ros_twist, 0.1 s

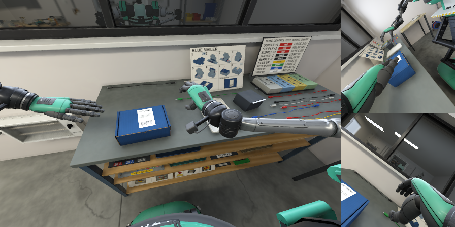R 480 -157 193, 69 15 -71, 69 15 71, 55, tips 15 12 124, 21 81 126, 4 81 125, -12 82 121, -27 84 109. L 465 277 140, 1 -21 -98, -4 98 -21, 30, tips 56 -104 75, 27 -144 97, 5 -154 102, -18 -144 98, -40 -123 85. Base. Head -12 41. Camera 117 -17 495, 68 -15 -72, -20 -98 2

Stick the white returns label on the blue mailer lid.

right_twist: {linear: {x: 0.004, y: -0.002, z: -0.001}, angular: {x: 0.01, y: 0.04, z: 0.00}}
right_gripper: {position: 0.055}
right_thumb: {thumb_x: 0.000, thumb_y: 0.000, thumb_z: 0.000}
right_index: {index_x: 0.000, index_y: 0.000, index_z: 0.000}
right_middle: {middle_x: 0.000, middle_y: 0.000, middle_z: 0.000}
right_ring: {ring_x: 0.000, ring_y: 0.000, ring_z: 0.000}
right_little: {little_x: 0.000, little_y: 0.000, little_z: 0.000}
left_twist: {linear: {x: 0.000, y: 0.000, z: 0.000}, angular: {x: 0.00, y: 0.00, z: 0.00}}
left_gripper: {position: 0.031}
left_thumb: {thumb_x: 0.000, thumb_y: 0.000, thumb_z: 0.000}
left_index: {index_x: 0.000, index_y: 0.000, index_z: 0.000}
left_middle: {middle_x: 0.000, middle_y: 0.000, middle_z: 0.000}
left_ring: {ring_x: 0.000, ring_y: 0.000, ring_z: 0.000}
left_little: {little_x: 0.000, little_y: 0.000, little_z: 0.000}
cmd_vel: {linear: {x: 0.000, y: 0.000}, angular: {z: 0.00}}
head: {pan: 0.00, tilt: 0.00}
